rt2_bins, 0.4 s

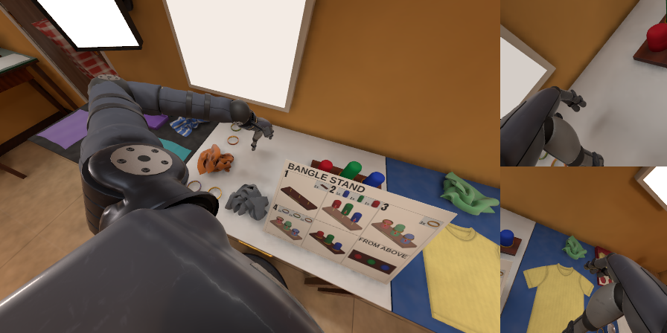R 503 -346 1182, 0 0 -100, 100 0 0, 96, tips 15 -12 123, 21 106 124, 4 106 125, -13 107 122, -28 104 102. L 481 360 919, 0 0 -100, -100 -1 0, 81, tips 15 1 125, 23 -94 126, 6 -94 126, -10 -41 65, -22 -39 59. Base. Head 45 55. Camera 101 51 1433, 41 40 -82, 71 -71 0

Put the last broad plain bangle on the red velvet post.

0 128 128 128 128 128 128 0 128 128 128 128 128 128 128 128 128 128 128 128 128 128 128 80 143 113 129 127 125 41 128 128 128 128 128 128 128 128 128 128 128 128 128 128 128 128 128 128 128 128
